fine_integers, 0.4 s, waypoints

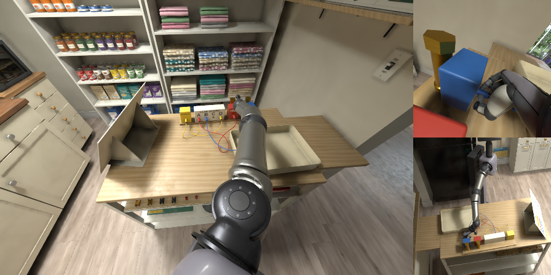R 217 -802 885, 22 -41 -88, -88 -47 0, 1, tips 12 29 89, 15 47 92, 5 38 52, -9 36 47. Base. Head -58 49. Camera 88 -68 1472, 35 -56 -75, -85 -52 0
21749,-80220,88515,24258,-14549,6103,85,1163,2901,8882,1533,4704,9245,514,3788,5234,-857,3595,4669,0,0,0,-10197,8522

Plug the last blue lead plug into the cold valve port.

21662,-79774,88514,24302,-14528,6113,0,1708,4784,7782,2045,2628,7587,507,3761,5290,-855,3581,4652,2,0,1,-10197,8522
